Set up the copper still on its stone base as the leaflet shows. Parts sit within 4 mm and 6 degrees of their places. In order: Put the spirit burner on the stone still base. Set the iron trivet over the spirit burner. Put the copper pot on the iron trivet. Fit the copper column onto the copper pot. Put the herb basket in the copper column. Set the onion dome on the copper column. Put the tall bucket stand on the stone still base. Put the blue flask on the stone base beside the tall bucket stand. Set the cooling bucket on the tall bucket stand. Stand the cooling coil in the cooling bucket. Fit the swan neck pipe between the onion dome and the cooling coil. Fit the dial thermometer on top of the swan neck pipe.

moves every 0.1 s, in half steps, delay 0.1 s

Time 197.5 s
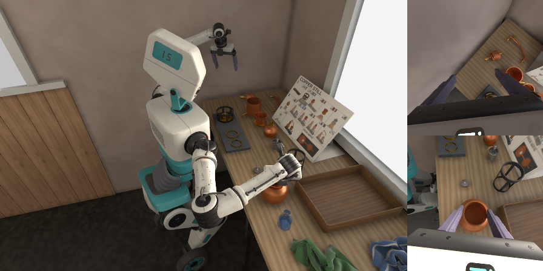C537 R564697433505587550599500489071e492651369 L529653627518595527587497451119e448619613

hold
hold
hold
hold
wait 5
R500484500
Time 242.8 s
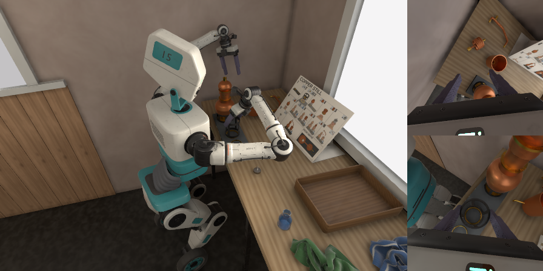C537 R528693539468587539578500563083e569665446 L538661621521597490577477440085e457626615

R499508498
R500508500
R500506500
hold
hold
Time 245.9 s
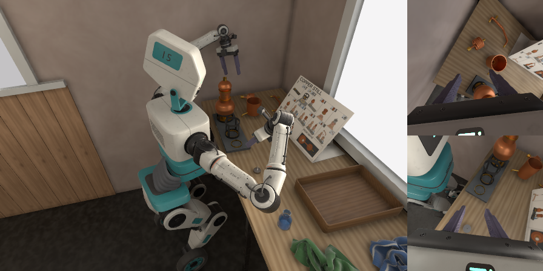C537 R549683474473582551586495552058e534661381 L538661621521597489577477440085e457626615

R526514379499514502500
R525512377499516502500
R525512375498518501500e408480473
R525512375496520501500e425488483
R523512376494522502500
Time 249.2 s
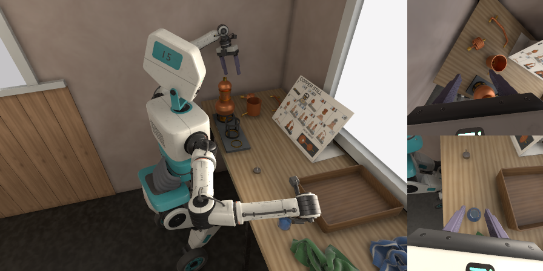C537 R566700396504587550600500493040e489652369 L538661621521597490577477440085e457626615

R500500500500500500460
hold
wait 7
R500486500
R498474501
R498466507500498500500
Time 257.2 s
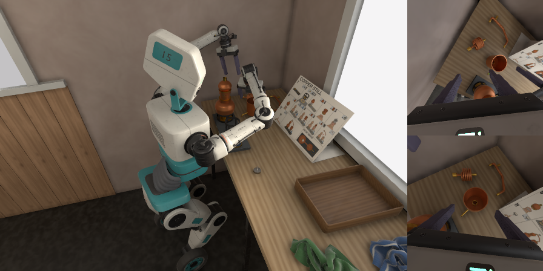C537 R565686586524588541586500450123e556649487 L538661621521597490577477440085e457626615

R509516527505512497500
R505512511
R501506504502502499500
R501500502
hold
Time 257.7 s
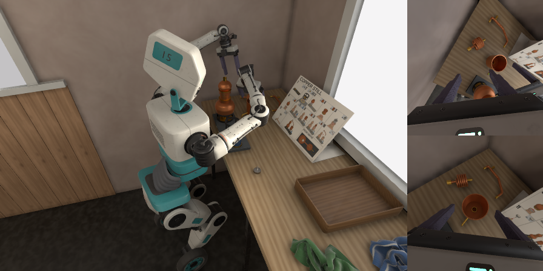C537 R566689590528587542583500444123e554650490 L538661621521597490577477440085e457626615

hold
R500500500
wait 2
R503510503
R506520509
R512532515
R513540519
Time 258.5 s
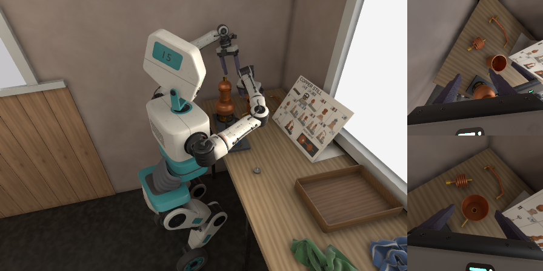C537 R568692592528587542583500444123e553653491 L538661621521597490577477440085e457626615

R513544519
R513538517
R509526512
R504514507
R501506504
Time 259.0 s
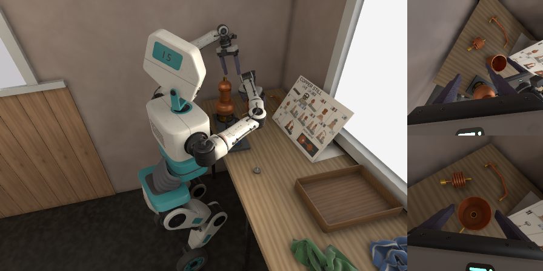C537 R571701596528587542583500444123e552657494 L538661621521597490577477440085e457626615

hold
hold
R500500500498500501460
R500500500498500501460
R500500500500500500460
R500500500
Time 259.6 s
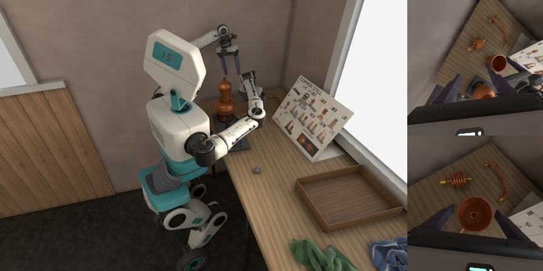C537 R571701596528587541583500444123e551657494 L538661621521597489577477440085e457626615

hold
R500500500500500500460
R500500500500500500490
R500500500500500500490
R500500500500500500490
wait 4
R500486500
R499470498500498500500
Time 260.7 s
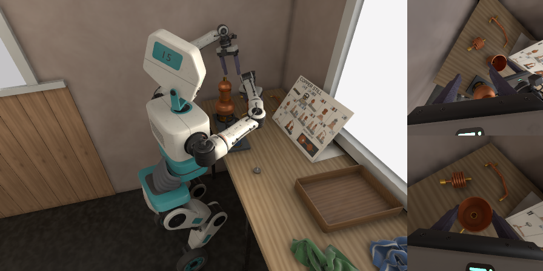C537 R571701596528587541583500444090e551657494 L538661621521597489577477440085e457626615

R494450493500494500500
R488438485498488501500e503464489
R474430463494472502500e515462471
R458426443490454503500e524466456
R450428426490446503500
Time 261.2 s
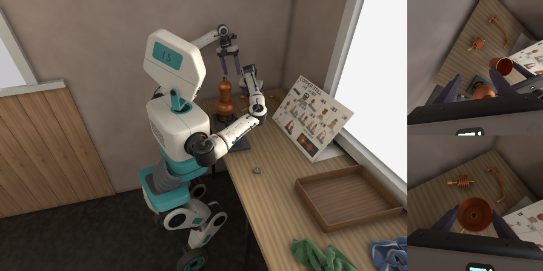C537 R566686590520588542591499458090e554649489 L538661621521597489577477440085e457626615

R443434418492444502500
R437442411495444503500
R434450406497444503500
R431456402499444504500
R426462402501444504500e523510440
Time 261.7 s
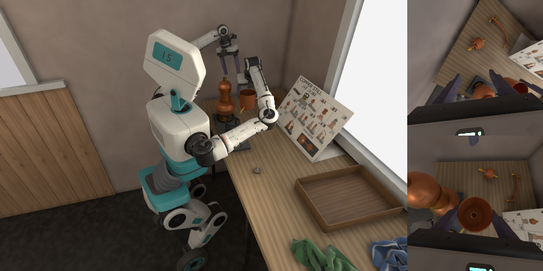C537 R550670567496590542600500509090e562647472 L538661621521597489577477440085e457626615

R424470402503444503500e521512439
R423478405505442505500
R429490418507446504500
R441504433507456504500
R462516458505472503500
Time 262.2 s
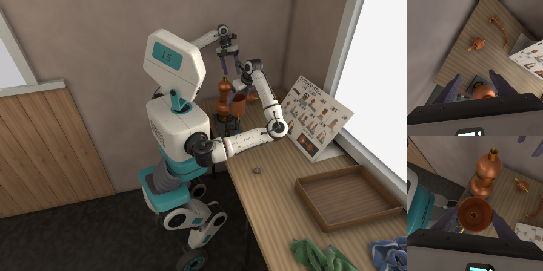C537 R531664542473588540582500557090e567653459 L538661621521597489577477440085e457626615

R483526482
R495530497
R498526501
R500514500
R500504500
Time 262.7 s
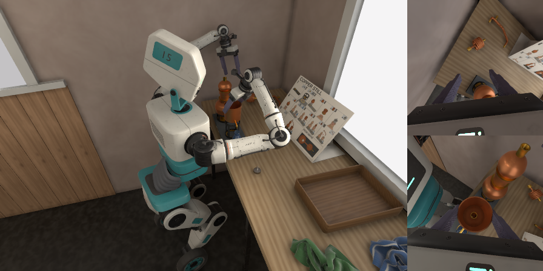C537 R527671539469587538578500563090e568659456 L538661621521597489577477440085e457626615

hold
hold
hold
R500500500501498502500
R500504500
R501508502
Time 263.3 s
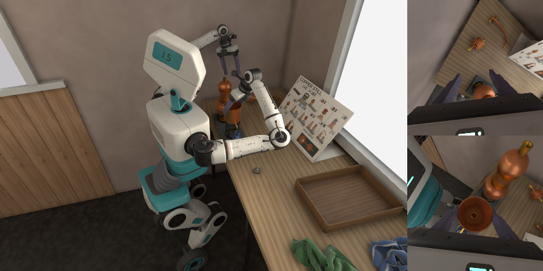C537 R527672539468587538577501564090e568660456 L538661621521597489577477440085e457626615

R501510502
R500510500
R500508500
R500508500
R500508500
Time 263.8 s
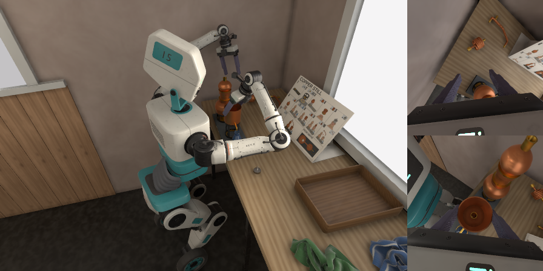C537 R527675539468587538577501564090e568661456 L538661621521597489577477440085e457626615

R500506500
hold
hold
R500498500
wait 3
R500500500500500500518
hold
hold
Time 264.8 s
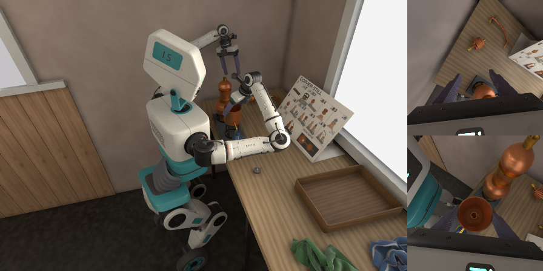C537 R527675539468587538577500564090e568662456 L538661621521597489577477440085e457626615

hold
hold
hold
R501496498
R504488493
R513472486
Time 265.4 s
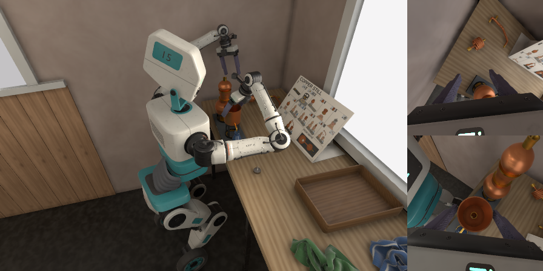C537 R528675539468587538577501564108e568661456 L538661621521597489577477440085e457626615

R521446476
R524436467
R523454461504502501500e501472456
R525486452509502502500e501490427
R529516430513502503500e500530397
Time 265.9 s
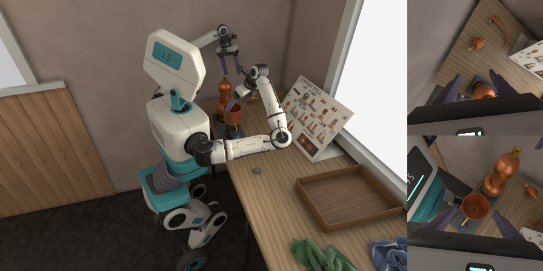C537 R533663530468586541578499563108e568655446 L538661622521597489577477440085e457626615

R532536411516504504500e490558376
R532546403514504505500e472562365
R531550399509502502500
R531552397502502499500
R531552397496502501500
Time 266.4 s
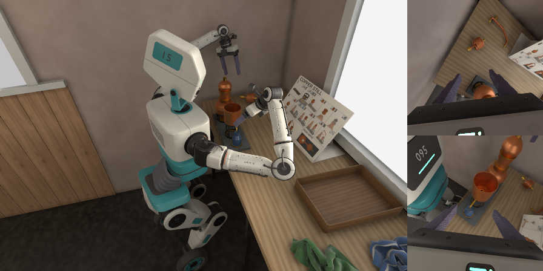C537 R542673505467579551580494560108e560669410 L538661621521597489577477440085e457626615

R531554397490502501500
R528552404485500500500
R522544418485500498500
R517534438487500497500
R512524458491500498500
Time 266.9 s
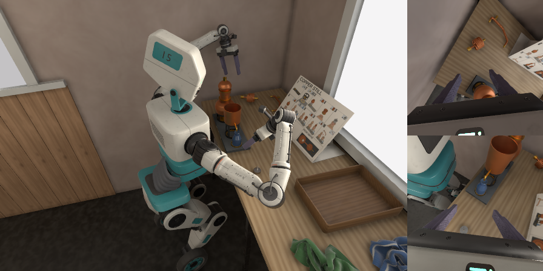C537 R550686480468584545580499559108e545669390 L538661621521597489577477440085e457626615

R506516476
hold
hold
hold
R502500499
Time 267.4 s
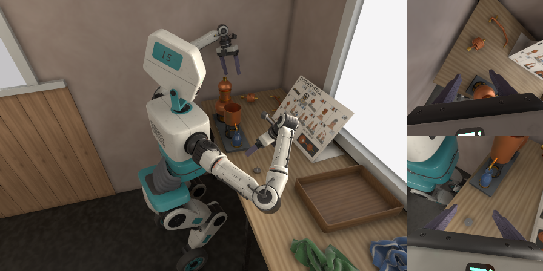C537 R551689476469585542580500560108e543668388 L538661621521597489577477440085e457626615

R502498499 L500498500
R500490500e500486500 L500490500e502488499
R500476500e500472500 L500476500e500474500
R500464500e500462500 L500464500e500464500
R500454500e505460503 L500454500e503458497
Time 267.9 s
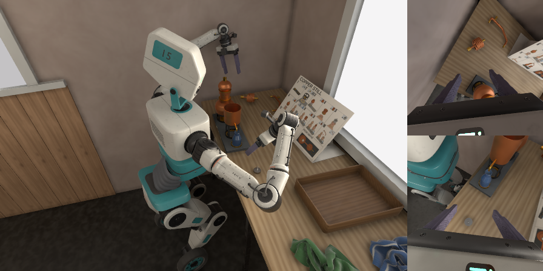C537 R551685476469585542580500560108e543663388 L538657621521597489577477440085e457622615

R500450500e506462507 L500450500e505458497
R500456500e503462503 L500456500e504458499
R500460500e500458500 L500462500e500460500
R500464500e500460500 L500464500e498462501
R500464500e500462500 L500462500e500462500
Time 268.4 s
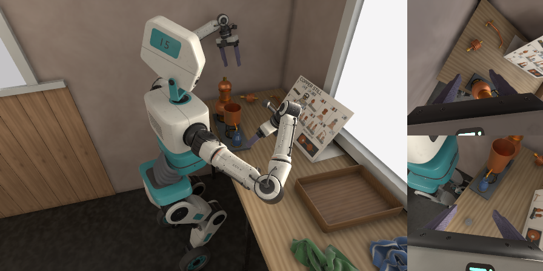C537 R551673476469585542580500560108e544652389 L538645621521597489577477440085e458610614

R500462500e501462502 L500460500e500462500
R500460500e501462502 L500460500e500462500
R500462500e500460500 L500462500e500462500
R500464500e500460500 L500466500e500462500
R500464500e500464500 L500466500e500464500
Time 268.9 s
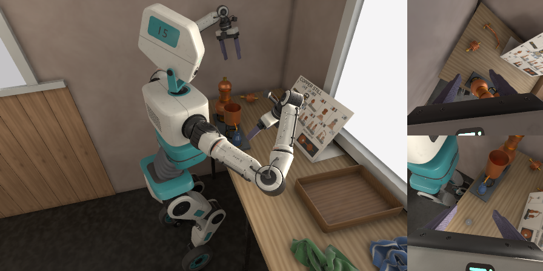C537 R551663476469585542580500560108e544642389 L538634621521597489577477440085e458600614

R500466500e500466500 L500466500e501466502
R500466500e500462500 L500464500e499464502
R500470500e495458497 L500470500e497464505
R500484500e495468495 L500484500e495474505
R500496500 L500496500
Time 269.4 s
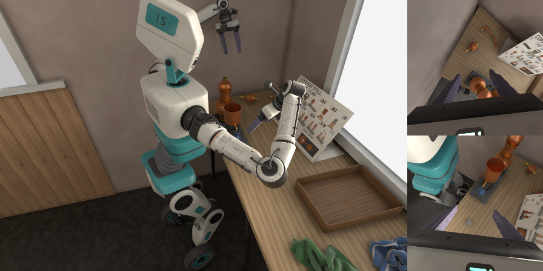C537 R551654476469585542580500560108e543632388 L538625621521597490577477440085e457591615

hold
hold
hold
hold
B500500498
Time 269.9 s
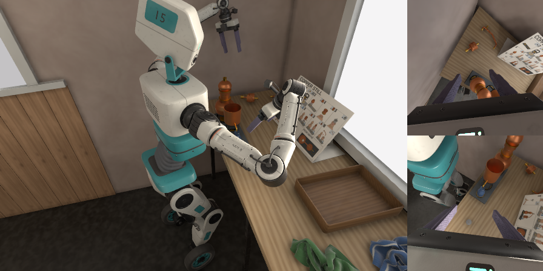C537 R551654476469585542580500560108e543632388 L538625621521597489577477440085e457591615

B500500491
B500500479
B501500467
R499500498 L501500498 B501500457
B501500448
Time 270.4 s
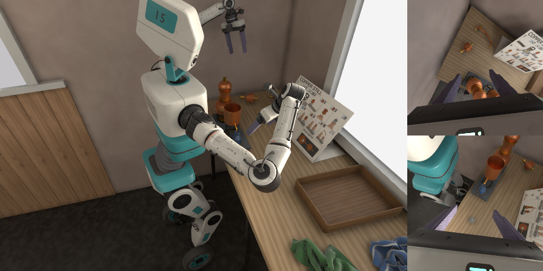C537 R549654467473585545586500552108e533632380 L550625613520597488571477433085e469591614

L501500498 B501500439
R499500498 B501500432
B501500428
B501500425
R499498498498502501500 L500498500 B501500422
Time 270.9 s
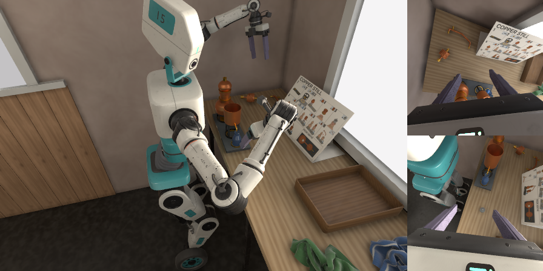C537 R540654443486585550596500528108e501632363 L578625583516597483551477417085e500591605

B501500422
R500500500500500500500 B501500425
L500500500 B502500429
B502500434
B501500441
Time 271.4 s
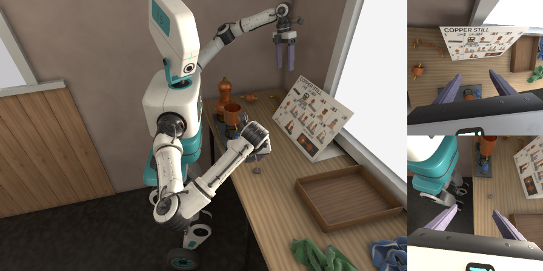C537 R523654420500585552600500499108e464631354 L599625544510597479526477406085e530591587

B500500450
L499500502 B500500460
R501500502 B501500470
L501500504 B501500481
hold
